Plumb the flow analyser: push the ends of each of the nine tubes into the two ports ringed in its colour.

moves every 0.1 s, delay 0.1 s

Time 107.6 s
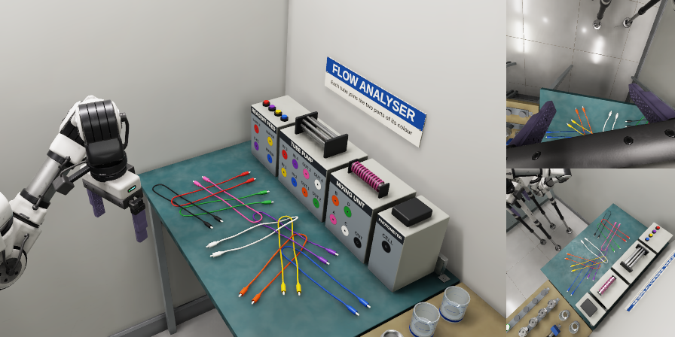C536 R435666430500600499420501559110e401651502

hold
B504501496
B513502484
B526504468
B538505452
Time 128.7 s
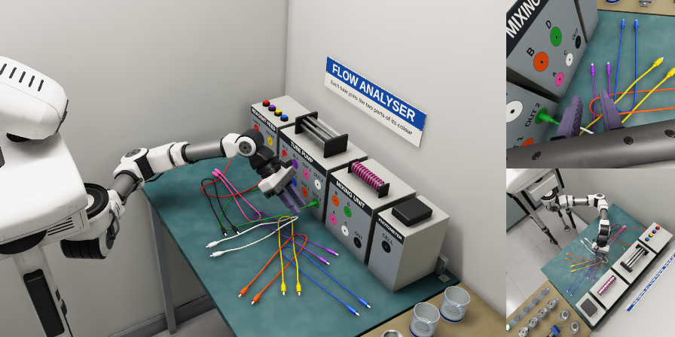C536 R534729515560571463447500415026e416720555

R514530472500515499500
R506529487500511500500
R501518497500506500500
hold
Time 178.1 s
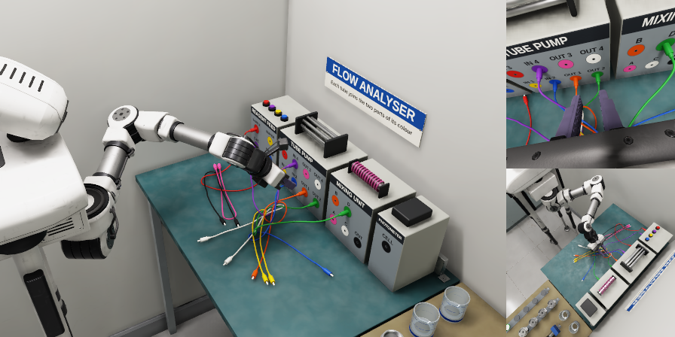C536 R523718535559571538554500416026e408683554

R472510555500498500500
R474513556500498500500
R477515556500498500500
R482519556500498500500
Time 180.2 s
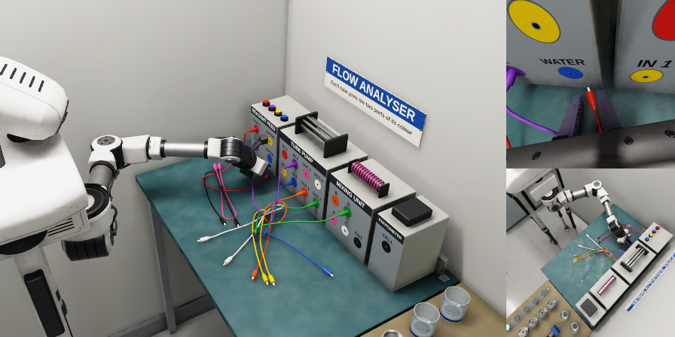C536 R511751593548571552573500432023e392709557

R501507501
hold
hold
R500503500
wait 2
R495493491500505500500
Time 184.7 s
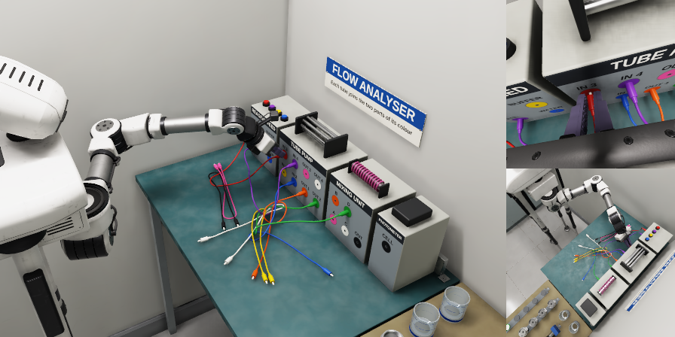C536 R522723579562571534547501412017e395695556

hold
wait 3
R498502500499499500500
R497503499499499501500
R497504499499499501500
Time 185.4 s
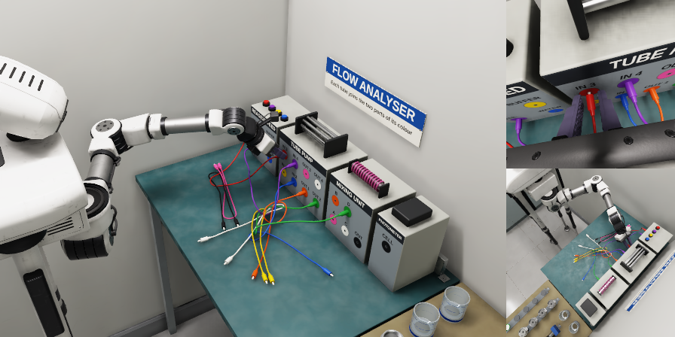C536 R521724579562571534548500412023e395695556

R498504500499499502500
R498503500
hold
hold
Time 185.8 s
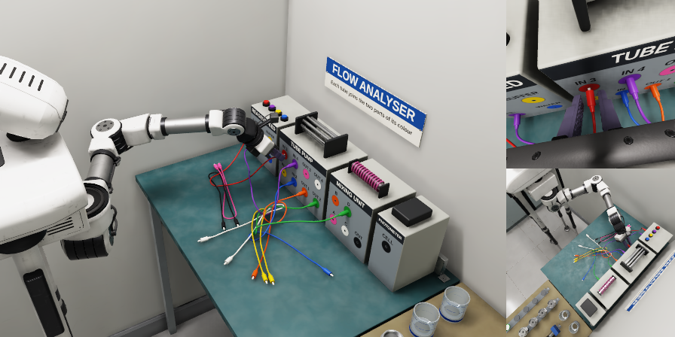C536 R520725579560573533549500413023e395695556

R500500500500500500477
hold
hold
hold
hold
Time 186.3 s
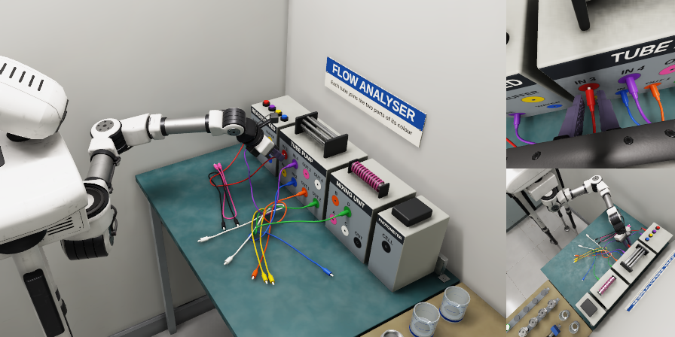C536 R520726579560573533549500413013e395695556

hold
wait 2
R500500500501499498500
R501500500502499497500
R505500503502500497500
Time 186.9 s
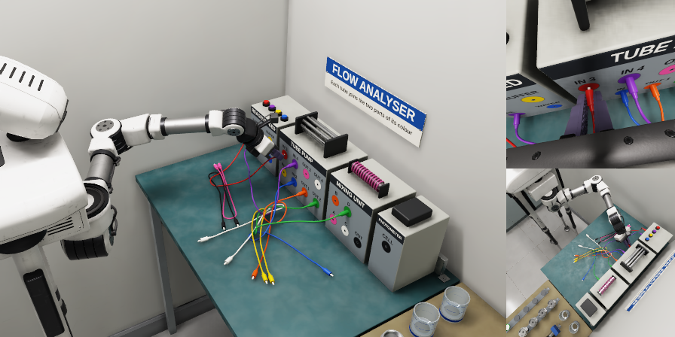C536 R520726579560572534549500413010e395695556

R511500506502501497500
R515500509502500496500
R517500510503500495500
R516500509
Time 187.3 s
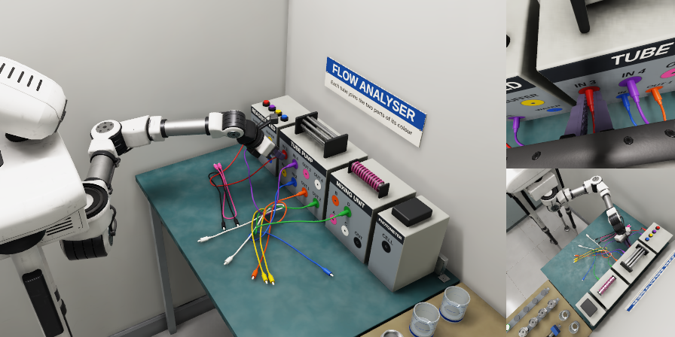C536 R522726579562570535549500413010e396696556

R515500509
R511500506501500497500
R506500504501500498500
R502500501500500500500
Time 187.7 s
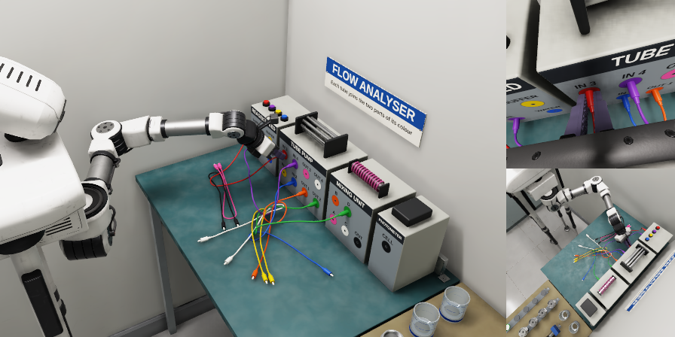C536 R522726579562570535549500413010e396696556

R498500499500500501500
R498500498
hold
hold
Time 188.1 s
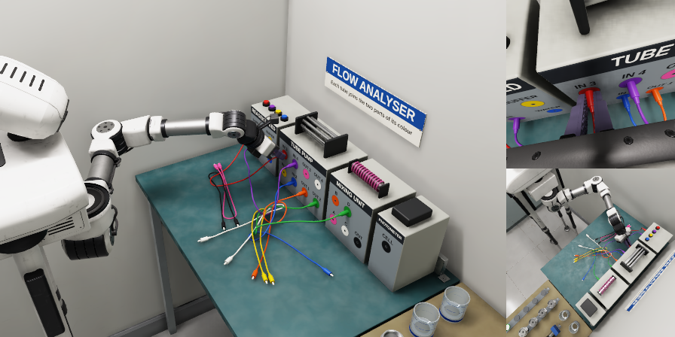C536 R522726579562570535549500413010e395696557

R498500498499500501513
hold
hold
R498499499
hold
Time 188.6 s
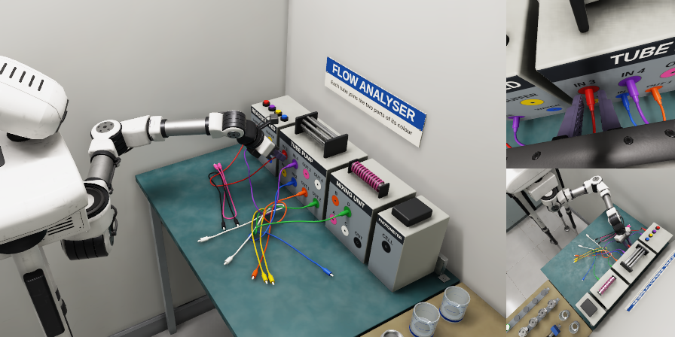C536 R521726579562570535549500413023e395696556

hold
hold
hold
R495495497
R487489493500498500500
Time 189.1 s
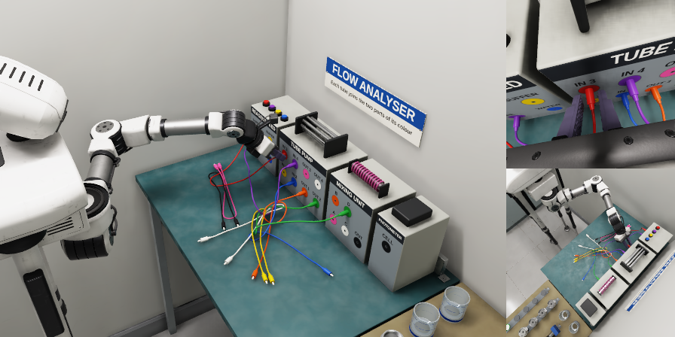C536 R521725579562571535549500413023e395696556

R472482486500491500500
R459480482500483500500
R453487491500475500500
R454499505500470500500
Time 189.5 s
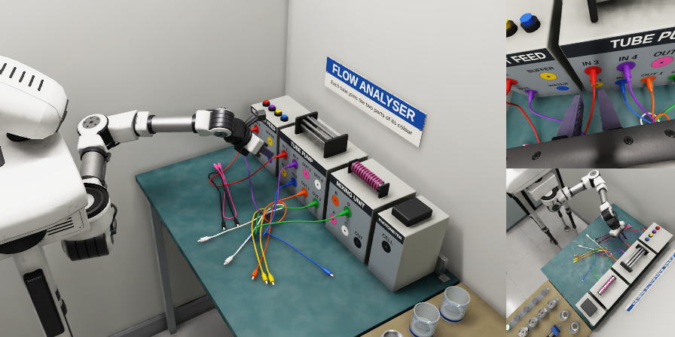C536 R508718573555571544562500422023e388690555

R458510517500467500500
R461516524500467500500
R463518526500467500500
R464519527500467501503
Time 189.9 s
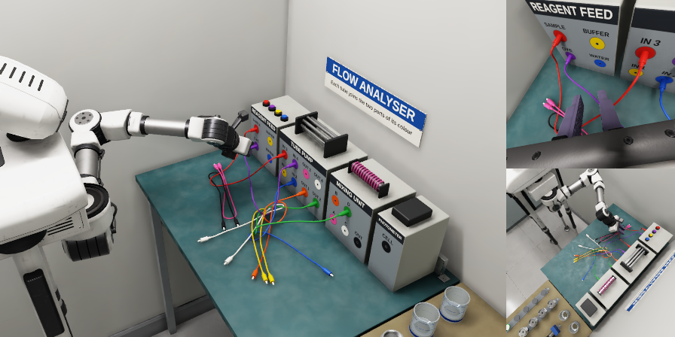C536 R491723580531571564590499457023e383685553

R465520526500467501500
R465522525500467501500
R467528523500468500500
R472533519501470500500e517510504
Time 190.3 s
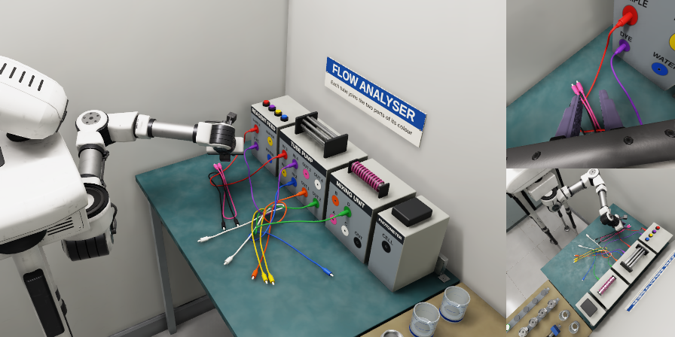C536 R477731591498571570600500503026e387686554

R482534512501477501500e519505503
R492529505500484501500e518500502
R498517501500492500500e511499501
Re504498500
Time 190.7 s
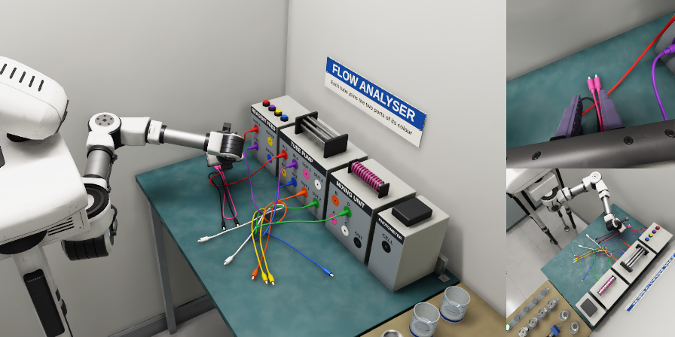C536 R470744595476571567594500533026e394689555

hold
R500500500
R499501502499500500495
R494501515496498498500
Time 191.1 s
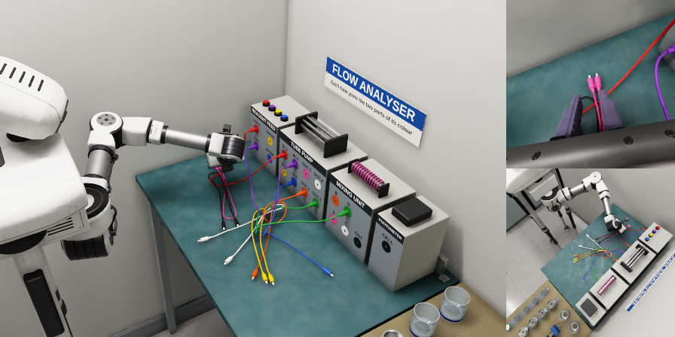C536 R470745595476571567594500534026e395689555

R490501527492496499500
R489501527489495507500
R492500517487496516500
R496499506487498523500e542485497
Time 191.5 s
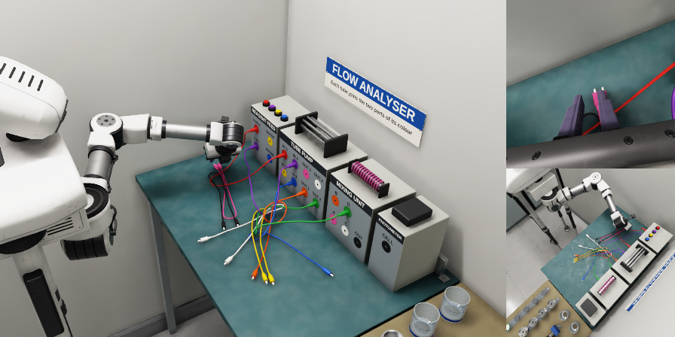C536 R466746604469577556592510538021e395690555

R498499499488500526500e549478493
R499502497491500524500e547484492
R499507497492500520500
R499510498495500512500
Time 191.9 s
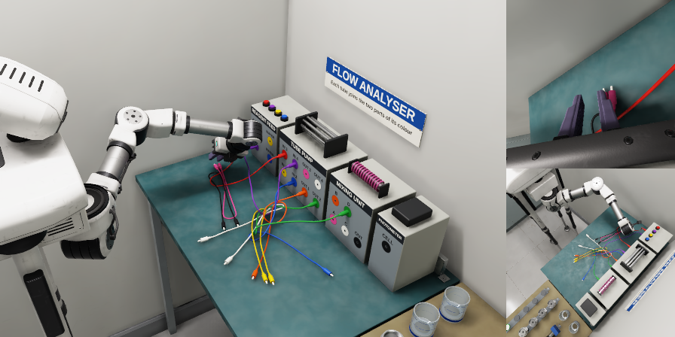C536 R465746605443569544582546535021e413683554

R500510499e506513502
R502508501501500498500
R504506502502500495500
R506506502504500491500
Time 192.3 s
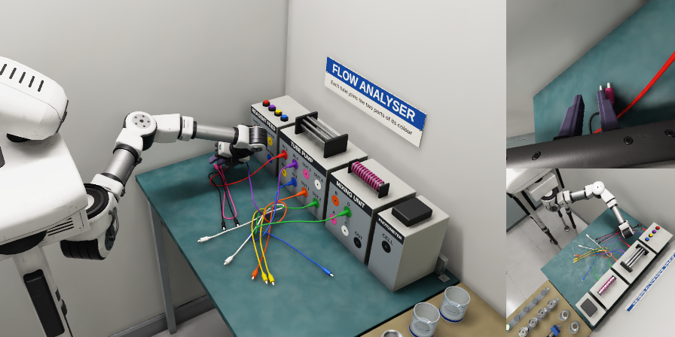C536 R466750605439567542579551534021e418688554

R505507503506500487500
R502510502509500479500
R499512501511500473500
R496512500510500473500
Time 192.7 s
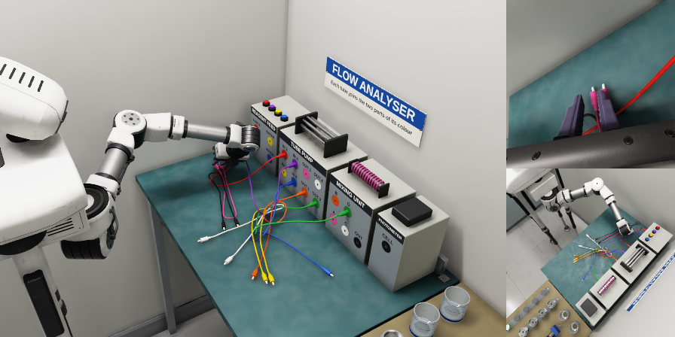C536 R468751605456574550589527538021e411687555

R496511500508500479479
R497510500504500488500
R498508501
hold
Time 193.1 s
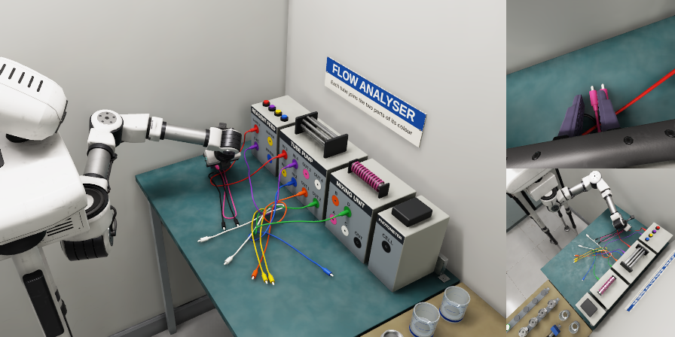C536 R467753605476577559592499539021e395687555

hold
hold
hold
hold
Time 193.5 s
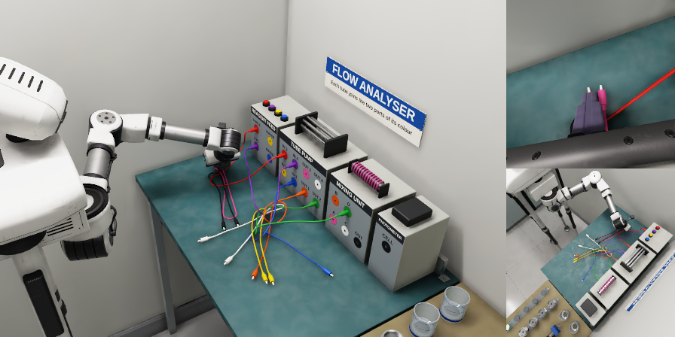C536 R467752605476577558592500539000e394687555

R499507501499500500523
hold
hold
hold
R500506501
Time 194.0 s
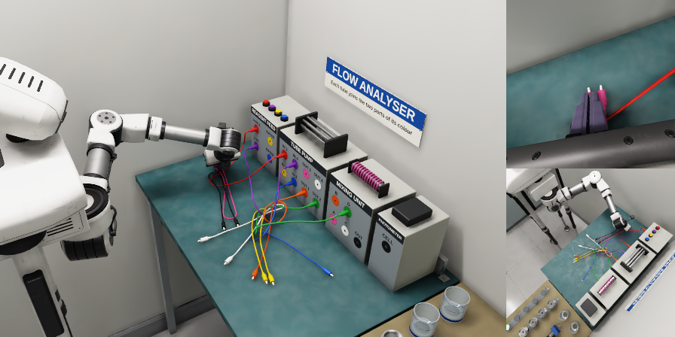C536 R467753605476578558592500539009e394687555

R500500500
hold
hold
hold
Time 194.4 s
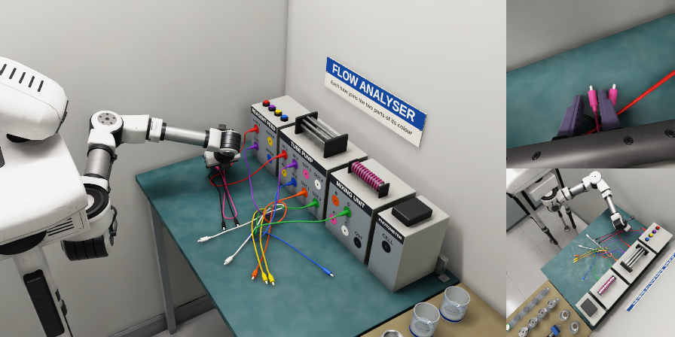C536 R467754605475578558592500539023e394687555

hold
hold
hold
R501501501501500501497
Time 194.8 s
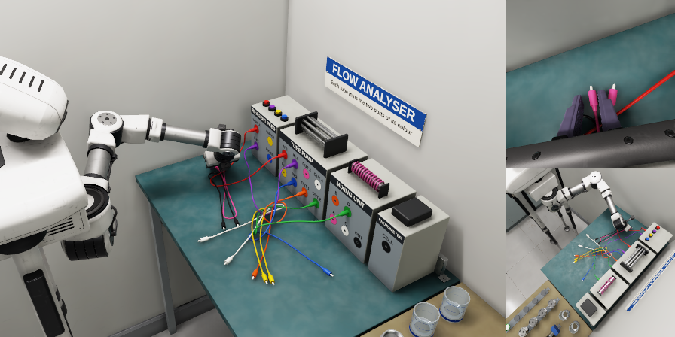C536 R467754605475578558592500539023e394687555

R503501502503501501477
hold
hold
hold
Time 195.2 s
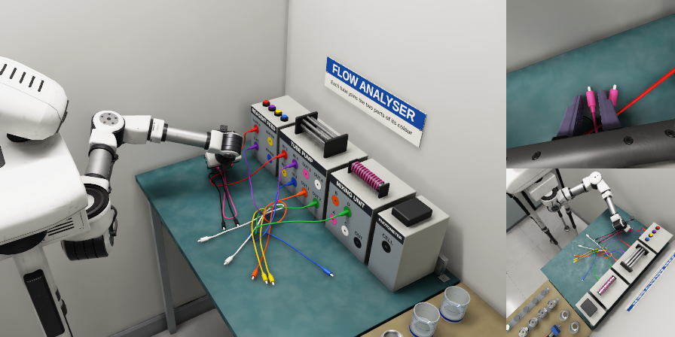C536 R467755605475576560592500538017e395687555

hold
hold
hold
hold
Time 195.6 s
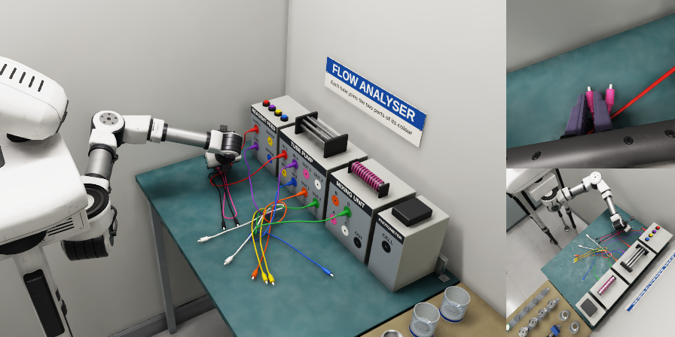C536 R467755605475576560592500538010e395687555

R499484499500504500500
R498467497500508500500
R502452490501515500500
R509449479501521501500e475481491
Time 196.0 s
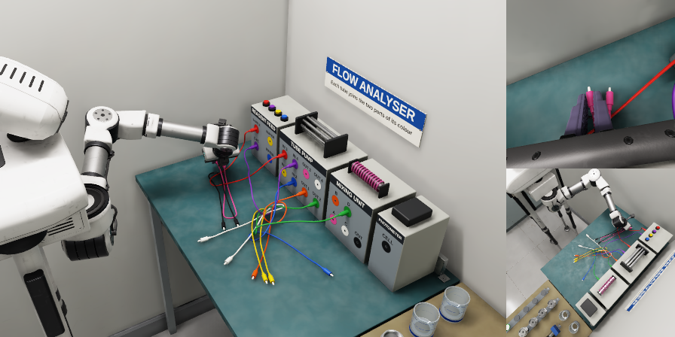C536 R467746605480576562595500531010e392684554

R520458464501525501500e478492494
R529472453501527500500e486498497
R535483447501528500500e495494497
R536487445501528500500
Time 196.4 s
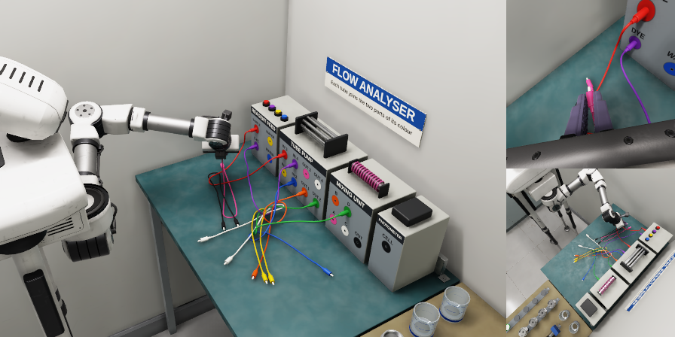C536 R476730589503574567600500495010e384678551

R537489444501528499500
R537489444501528499500
R537490444501528499500
R537490444501527499500
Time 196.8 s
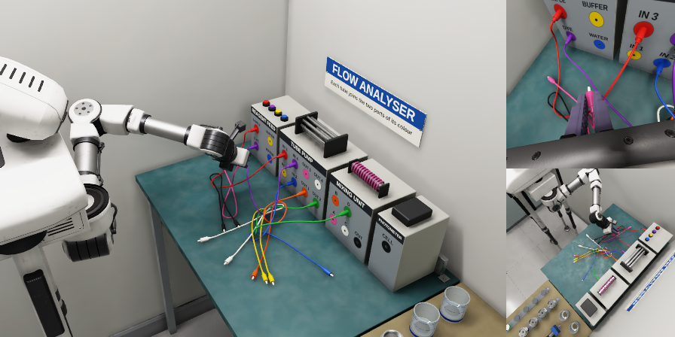C536 R491725566530573562590500456010e385676550

R539491447500527499500
R542492454500527499500
R546499472501525499500
R550505490501521499500
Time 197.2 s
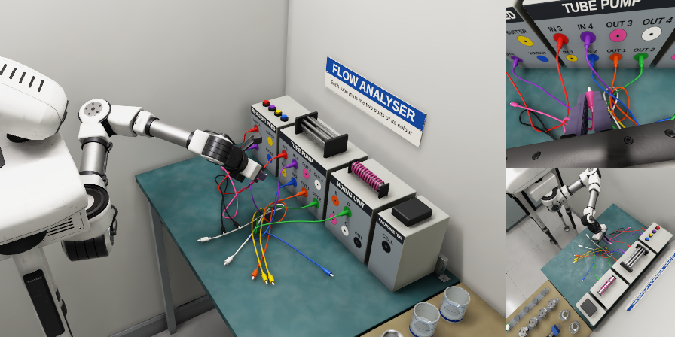C536 R508721545552572546566500425010e392677552

R549508506500516499500
R544508514500511499500e525512504
R533505516
R522502514
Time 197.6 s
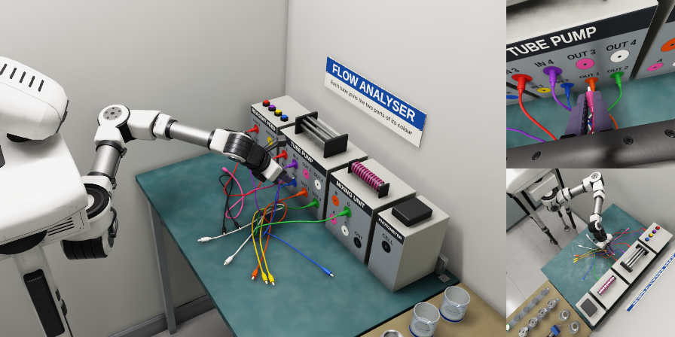C536 R527724547561571535549500413010e403682554

R511501508500500500500
R504501504
hold
hold
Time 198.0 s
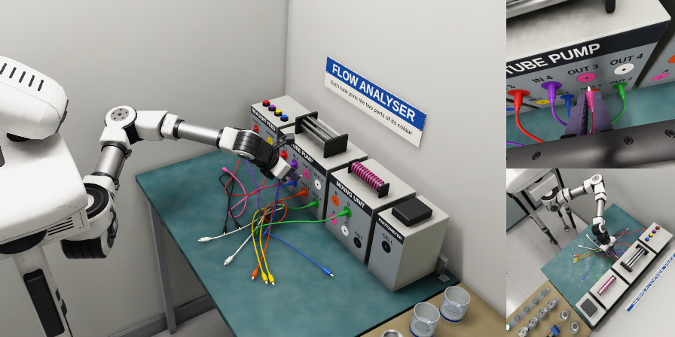C536 R531725550561571535549500413010e408683554

hold
hold
hold
hold
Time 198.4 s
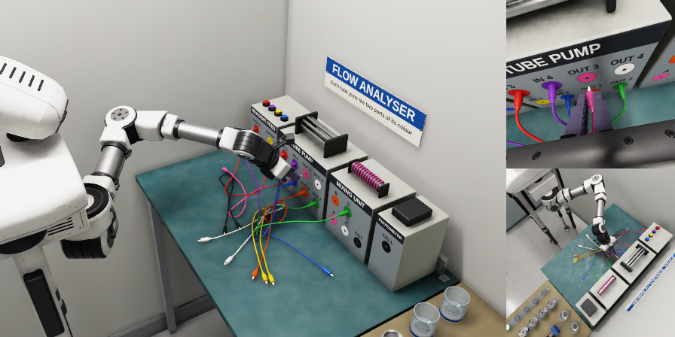C536 R531725550561571535549500413010e408683554

hold
hold
hold
hold
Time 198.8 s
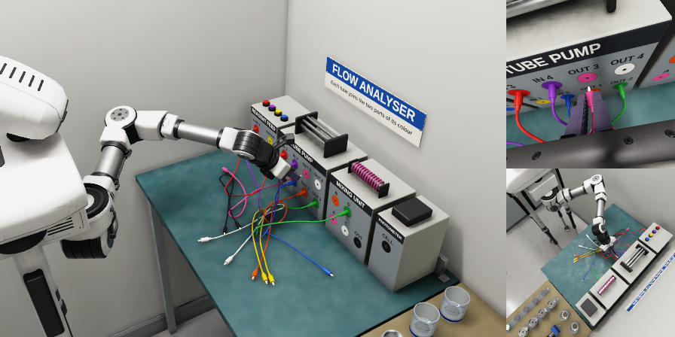C536 R531725550561571535549500413010e408683554

R501499500
R505499503
R510499505
R511500506
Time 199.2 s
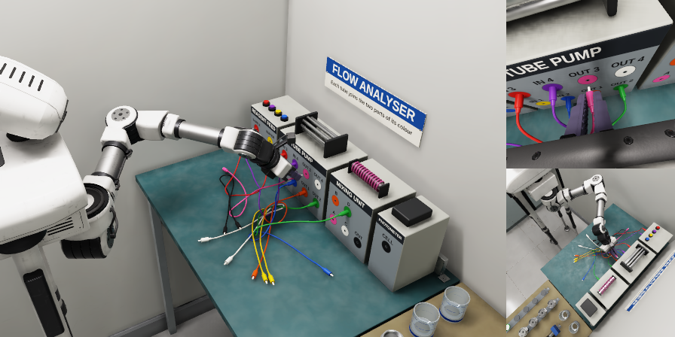C536 R532724551561571535549500413010e408683554

R509500505500500499500
R509500505501500498500
R511500506502500497500
R514500508502500496500
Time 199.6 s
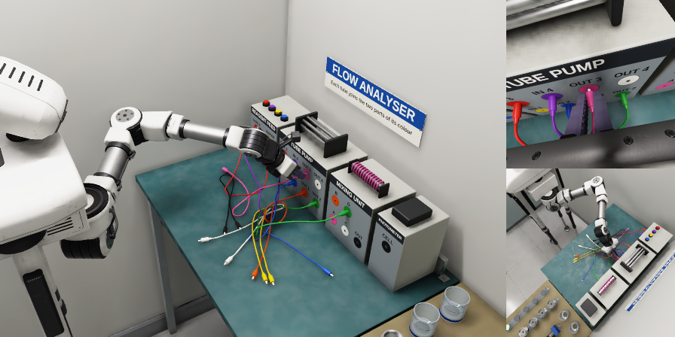C536 R536725552562571535549500413010e411684554

R516500509502501495500
R514500508
R513499507502500496500
R510499506502500497500
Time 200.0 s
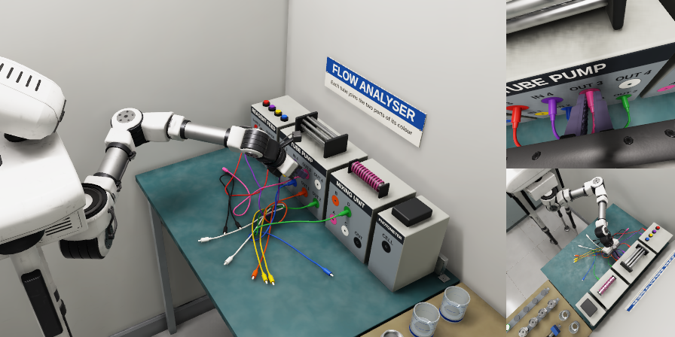C536 R537725553562570535549500413010e412685554

R506499503501500498500
R502499501500500499500
R499499499500500500500
hold
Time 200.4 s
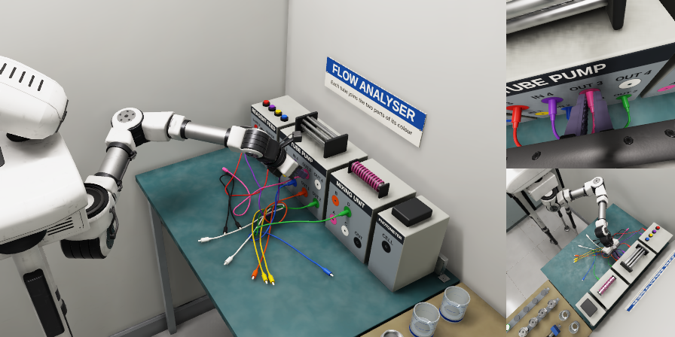C536 R537725553562570535549500413010e412685554

hold
hold
R499499499500500500513
hold
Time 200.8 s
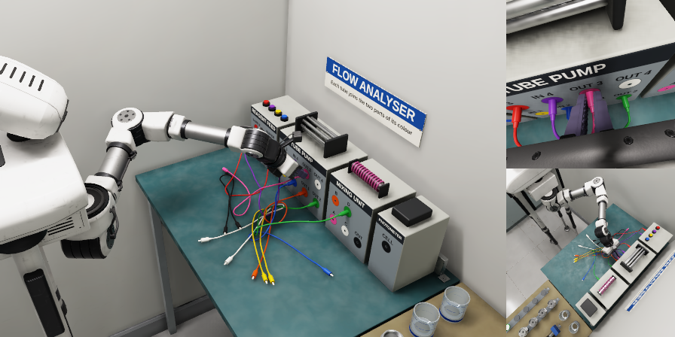C536 R537725553562570535549500413010e412685554

R499499499
hold
hold
hold
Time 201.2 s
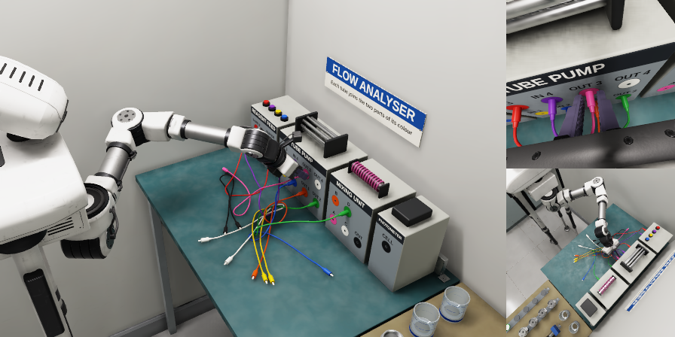C536 R537724553562570535549500413023e412685554

hold
hold
hold
R495495497
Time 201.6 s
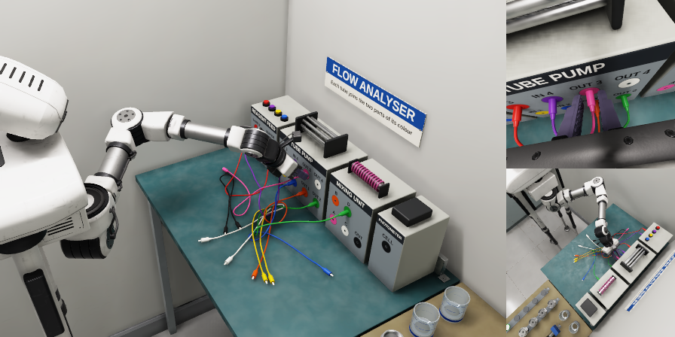C536 R536724553562570535549500413023e412684554

R487489493500502500500
R474482483500508500500
R466479473499516500500
R474485462499524500500
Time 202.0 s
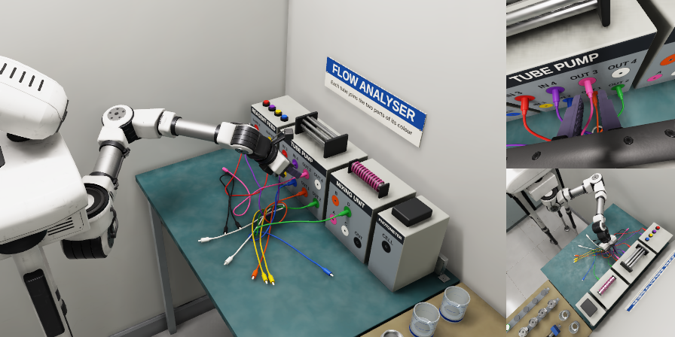C536 R529719548564570531542501409023e406682554

R491494453499530501500
R509504447500532501500
R519508446500533500503
R522511446499533500500
